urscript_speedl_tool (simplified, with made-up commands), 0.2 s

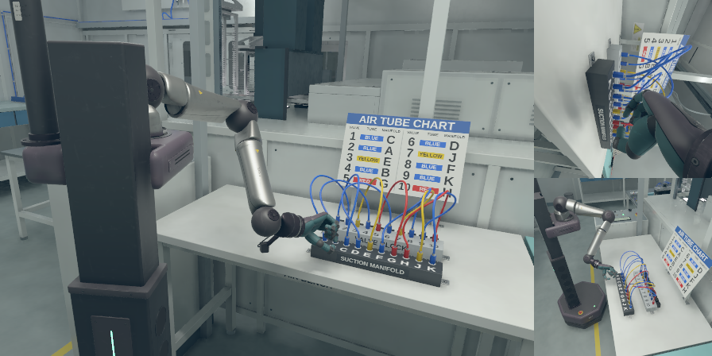R 209 480 951, 83 52 -19, 33 -19 93, 10, tips 18 29 107, 18 64 108, 7 44 74, -10 41 66, -22 39 59. Base. Camera 554, 1 29 96, 100 -2 0

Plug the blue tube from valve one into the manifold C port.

speedl(in_tool([0.004, -0.001, 0.001, 0.00, 0.00, 0.00]), a=5)
rq_move(229)
set_thumb([0.000, 0.000, 0.000])
set_index([0.000, 0.000, 0.000])
set_middle([0.000, 0.000, 0.000])
set_ring([0.000, 0.000, 0.000])
set_little([0.000, 0.000, 0.000])
set_base([0.000, 0.000, 0.00])
